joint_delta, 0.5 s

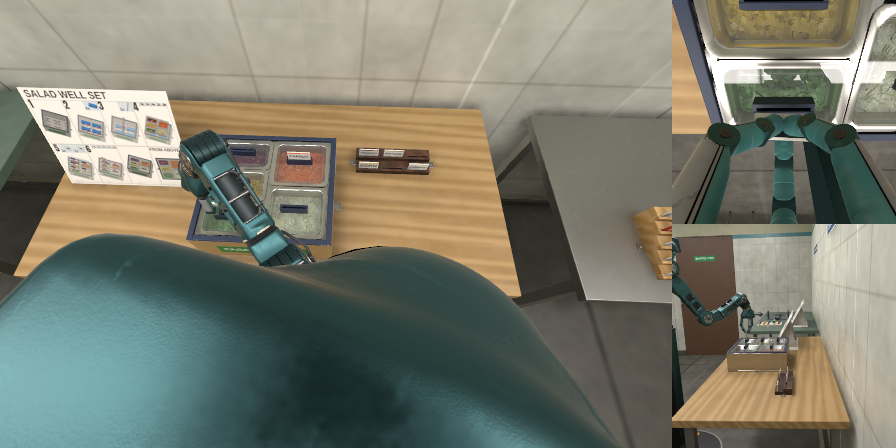R joints -66 27 94 15 -86 164, 242 457 193, -5 -4 -100, -5 -100 4, 3, tips 0 -9 153, 6 4 152, -11 7 153. Torso joints 775. Base. Camera 81 30 846, 35 20 -91, 49 -87 0

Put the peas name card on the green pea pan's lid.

R498494492499514497497t500501499i495497497m506496497 B500500500
